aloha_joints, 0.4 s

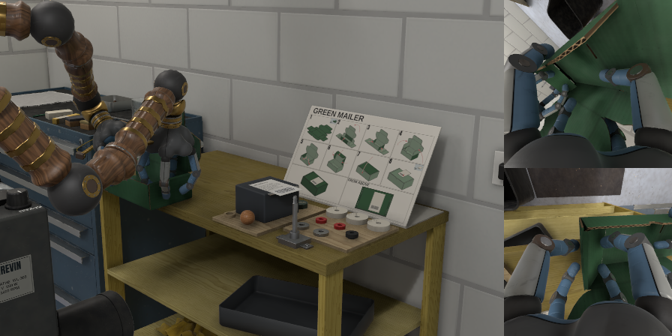R joints 12 33 -33 91 28 -109 -16, 727 -71 49, 7 19 -98, 70 69 19, 59, tips 0 -36 179, 44 1 179, 0 42 179, -38 0 179. L joints -28 87 126 84 -61 -94 -147, 744 111 49, 11 -74 -66, -11 65 -75, 73, tips 0 42 177, 94 5 181, 0 -50 179, -57 -16 181. Torso joints 402. Base. Camera -244 -1490 573, 64 72 -27, 74 -67 0
[-0.488, 1.525, 2.194, 1.471, -1.059, -1.636, -2.560, 0.37, 0.000, 0.042, 0.177, 0.094, 0.005, 0.181, 0.000, -0.050, 0.179, -0.057, -0.016, 0.181, 0.214, 0.576, -0.569, 1.587, 0.492, -1.907, -0.283, 0.30, 0.000, -0.036, 0.179, 0.044, 0.001, 0.179, 0.000, 0.042, 0.179, -0.038, 0.000, 0.179, 0.402, 0.000, 0.000, 0.000]

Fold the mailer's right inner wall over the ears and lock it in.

[-0.487, 1.522, 2.195, 1.469, -1.056, -1.633, -2.565, 0.42, 0.000, 0.053, 0.182, 0.086, 0.004, 0.180, 0.000, -0.050, 0.179, -0.051, -0.017, 0.180, 0.221, 0.558, -0.596, 1.605, 0.436, -1.883, -0.291, 0.27, 0.000, -0.028, 0.179, 0.045, 0.000, 0.179, 0.000, 0.044, 0.179, -0.030, 0.000, 0.179, 0.402, 0.000, 0.000, 0.000]
